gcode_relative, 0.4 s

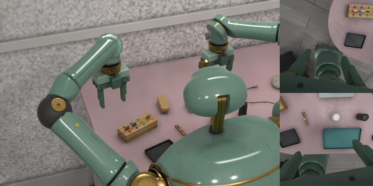R 507 -286 269, 0 0 -100, 0 -100 0, 110. L 506 135 321, 1 -1 -100, -2 -100 1, 65. Camera -591 619 1206, 72 -38 -58, -48 -88 -2

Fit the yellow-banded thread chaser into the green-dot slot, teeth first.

T1 G91 G1 X0.1 Y0.7 Z-0.4
T2 G91 G1 X24.5 Y-33.2 Z-28.5 A-2.8 B-3.6 C-11.8 S50.0
